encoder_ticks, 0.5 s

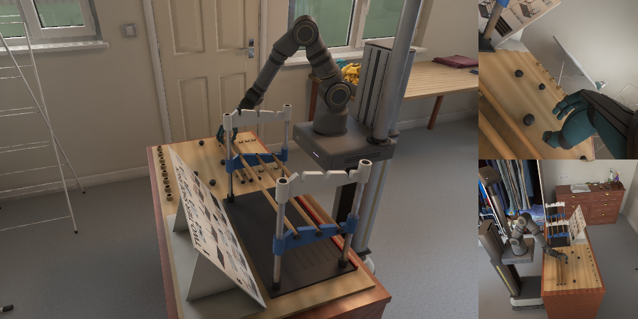R joints 12 24 -16 128 116 30 -138, 468 -116 109, 14 1 -99, 99 9 14, 31, tips 13 18 104, 20 61 105, 5 61 105. Torso joints 588. Base. Camera 756 991 704, -25 -82 -51, -95 30 -2
2184,2319,1871,3509,3365,2386,477,31,13,18,104,20,61,105,5,61,105,588,0,0,2048

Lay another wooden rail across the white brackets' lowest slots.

2162,2377,1860,3494,3515,2392,398,31,13,18,104,20,61,105,5,60,105,588,0,0,2048
